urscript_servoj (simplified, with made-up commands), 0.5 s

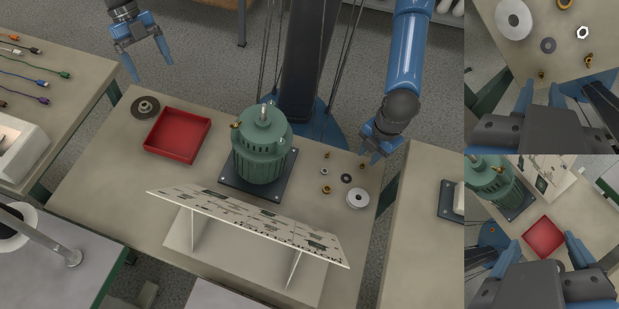R joints 45 -1 111 32 -109 -83, 394 -372 303, 33 37 -87, 75 -67 0, 80. L joints -1 -3 74 0 -72 -39, 390 207 66, 0 0 -100, -64 -77 0, 30. Torso joints 844. Base. Camera 938 -45 914, -49 -13 -86, -20 98 -3
right: servoj([0.7873, -0.0255, 1.9393, 0.5566, -1.8959, -1.4435])
right: rq_move(37)
left: servoj([-0.0241, -0.0449, 1.2979, 0.0047, -1.2541, -0.6726])
left: rq_move(173)
set_torso([0.844])
set_base([0.000, 0.000, 0.0000])

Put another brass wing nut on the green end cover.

right: servoj([0.7869, -0.0248, 1.9380, 0.5566, -1.8960, -1.4431])
left: servoj([-0.0243, -0.0177, 1.1946, 0.0021, -1.1718, -0.6732])
set_base([0.000, 0.000, 0.0002])
